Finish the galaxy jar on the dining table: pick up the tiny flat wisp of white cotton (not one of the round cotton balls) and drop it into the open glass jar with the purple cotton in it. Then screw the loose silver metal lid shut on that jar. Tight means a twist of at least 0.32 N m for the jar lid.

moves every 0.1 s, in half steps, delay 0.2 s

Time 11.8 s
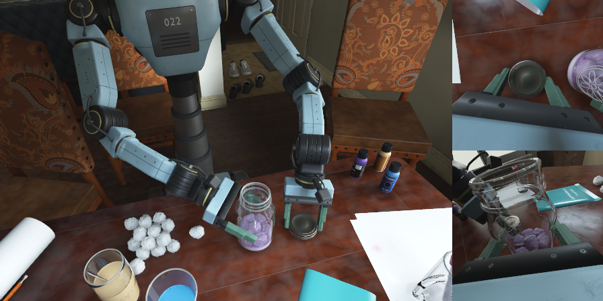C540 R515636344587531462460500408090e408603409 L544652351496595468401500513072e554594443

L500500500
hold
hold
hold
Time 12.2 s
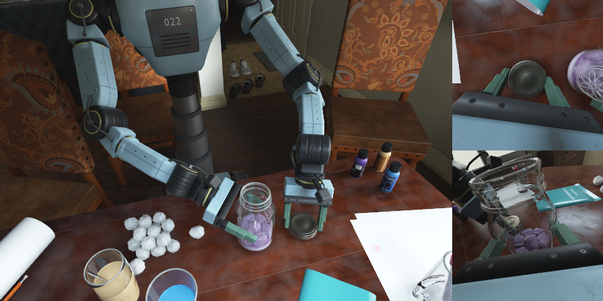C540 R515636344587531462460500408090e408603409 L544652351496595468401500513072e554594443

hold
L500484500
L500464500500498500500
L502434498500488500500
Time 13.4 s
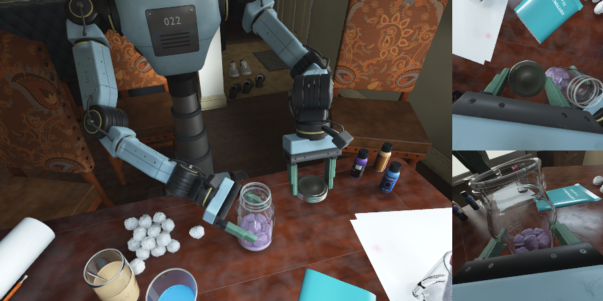C540 R515636344587531462460500408090e408603409 L541611350508594468404500474072e557582436

L411482484502468500500e458464453
L403502485500472500500e452468454
L409508486500476500500e447478461
L431508488500482500500e455484471
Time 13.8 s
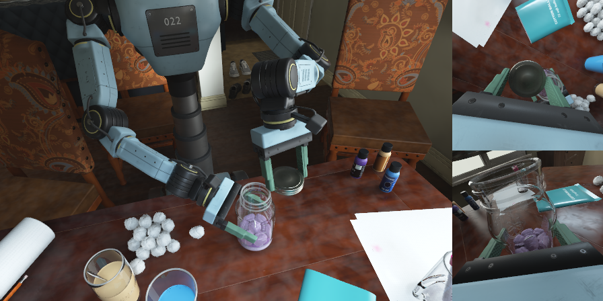C540 R515636344587531462460500408090e409603409 L523606347516595472413500451072e549574426

L455506493500488500500e473482480
L480502496
L494500499
L500502500500500502500
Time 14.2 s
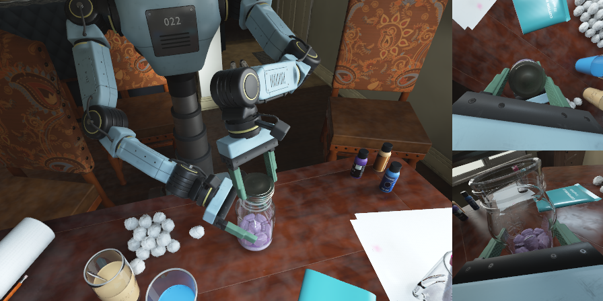C540 R515636344587531462460500408090e409603409 L512607345519594473418501443072e542570421

hold
hold
L500508500
L502516498
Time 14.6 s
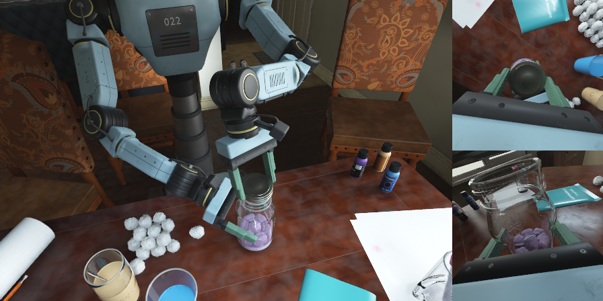C540 R515636344587531462460500408090e408603409 L512607345518595473418500443072e542571421

L502518498
L502516500
L500516500
L500514500500502500500
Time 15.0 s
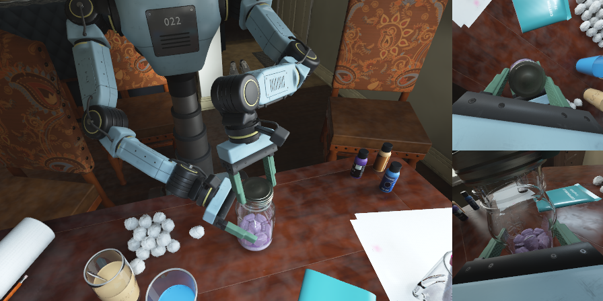C540 R515636344587531462460500408090e408603409 L513611345518595473418500443072e542572422

L500508500500520500500
L500508498500540500500
L498508498500558500500
L498506498500570500500
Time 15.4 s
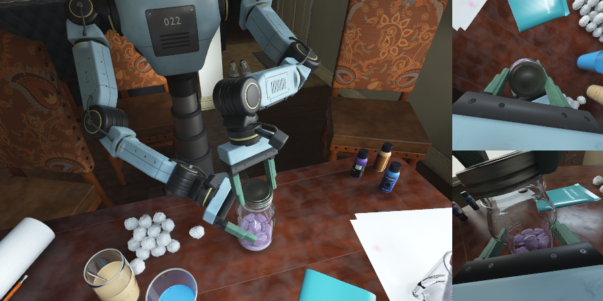C540 R515636344587531462460500409090e409603409 L512612345514595471410500456072e545573423

L498506500500576500500
L498506500500576500500
L498506500500568500500
L498504500500554500500
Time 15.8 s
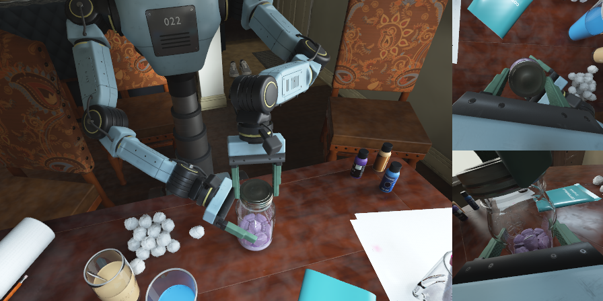C540 R515636344587531462460500409090e409603409 L512612345497594467400500509072e551572426

L498504498500532498500
L500504498500512500515
hold
hold
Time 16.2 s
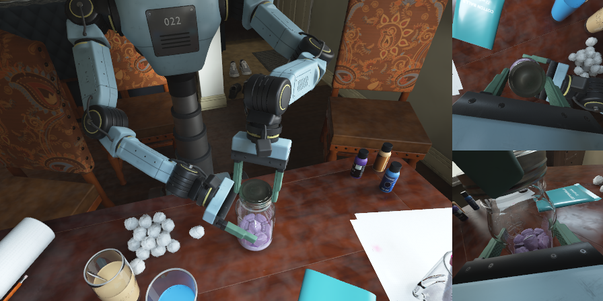C540 R515636344587531462460500408090e409603409 L511612345488595469406500534076e553571427

hold
L500500500500496500500
L500500500505476505500
L500500502512452513500
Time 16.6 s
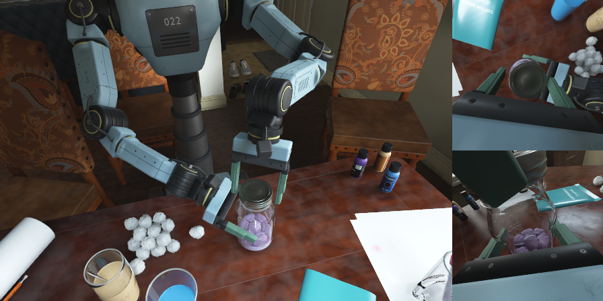C540 R515636344587531462460500408090e408603409 L512612345489594469406499533087e553571427

L502498502517428518500
L502498500520410520500
L502500500521404518500
L500500502519402516500
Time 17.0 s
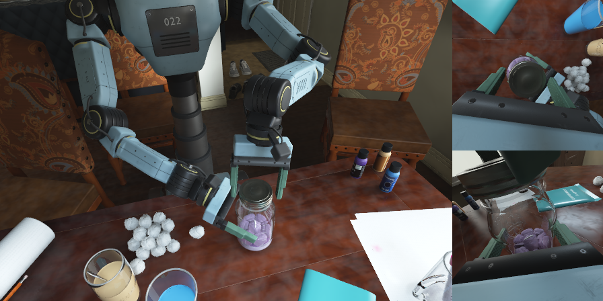C540 R515636344587531462460500408090e408603409 L512612345490596474401488491087e551572426

L500498502520402514500e469508490
L502500502518402514500
L500500502516400511500
L500500500517400507500
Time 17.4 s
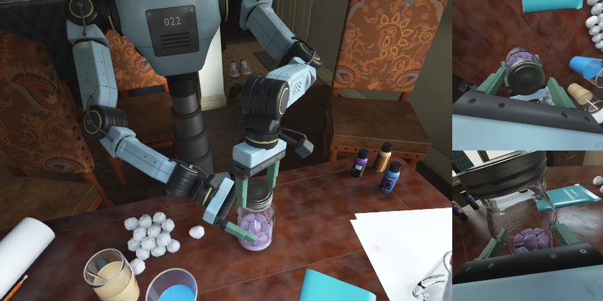C540 R515636344587531462460500408090e408603409 L512612346494599484445483418087e543573422

L500500500515400505500
L500500500515402505500
L500500500514404503500
L500502500512410500500
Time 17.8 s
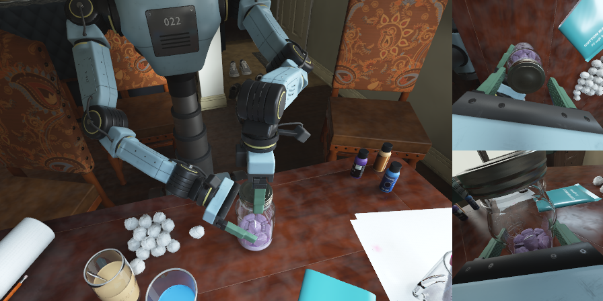C540 R515636344587531462460500408090e408603409 L512612346497600493518494402087e536572419

L500502502509426498500
L500500500507446497500
L500500500502472498500
L500500500500492500500
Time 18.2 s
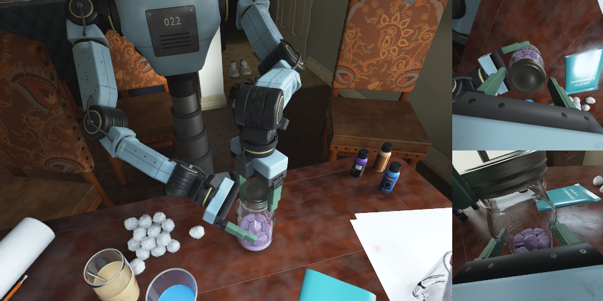C540 R515636344587531462460500408090e408603409 L512613346500600500568500427087e531571417

hold
hold
hold
L500500500500500500460
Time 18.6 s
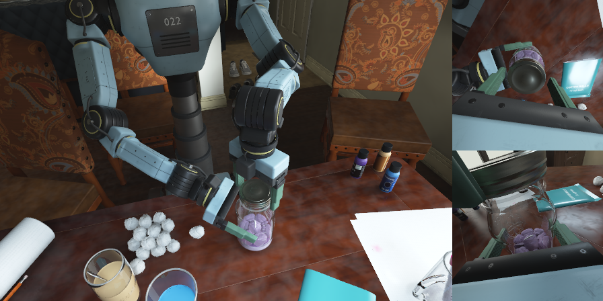C540 R515636344587531462460500408090e408603409 L512613346500600500571500429087e531571417

L500500500500500500460
L500500500500500500460
L500500498500500500460
L500500498500504500490
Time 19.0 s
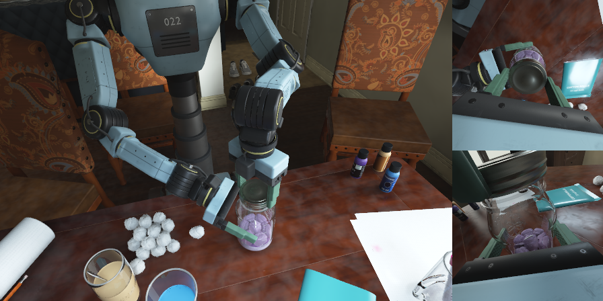C540 R515636344587531462460500408090e409603409 L512613346500600500571500429072e531571417

L500500498498524500490
L500500498498550500490
L502502498500578500500
L500502498498596500500
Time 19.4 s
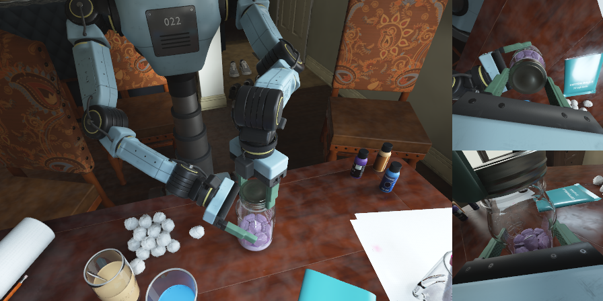C540 R515636344587531462460500409090e409603409 L512613346500600500556500417072e532570417

L500502498498604500500
L500502498498606500500e504496501
L502502498498606500500
L502502498498608500500
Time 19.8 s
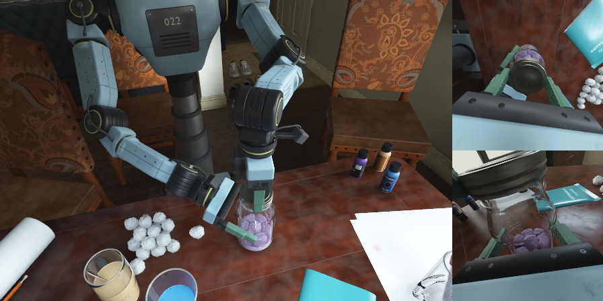C540 R515636344587531462460501409090e409602409 L512613346500600501483501401072e533568417

L502502498498606500500
L500504498498606500500
L500504498498606500500
L500504498500606500500
